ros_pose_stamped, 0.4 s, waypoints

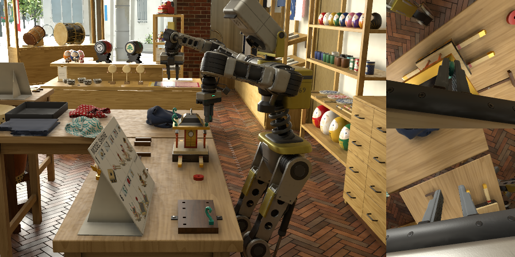R 377 -416 328, -9 -24 -97, -94 34 0, 30. L 285 -49 193, -1 1 -100, 83 55 0, 8. Base. Camera 769 1826 640, -21 -95 -24, -98 21 2
right_pose: {position: {x: 0.3769, y: -0.4165, z: 0.3277}, orientation: {x: 0.568, y: -0.812, z: 0.075, w: 0.108}}
right_gripper: {position: 0.0300}
left_pose: {position: {x: 0.2851, y: -0.0491, z: 0.1931}, orientation: {x: -0.473, y: -0.881, z: -0.004, w: 0.005}}
left_gripper: {position: 0.0080}
base: {forward: 0.0000, left: 0.0000, turn_left: 0.000}

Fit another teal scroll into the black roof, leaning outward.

left_pose: {position: {x: 0.2856, y: -0.0501, z: 0.1890}, orientation: {x: -0.473, y: -0.881, z: -0.004, w: 0.005}}
left_gripper: {position: 0.0000}
base: {forward: -0.0001, left: 0.0000, turn_left: 0.000}
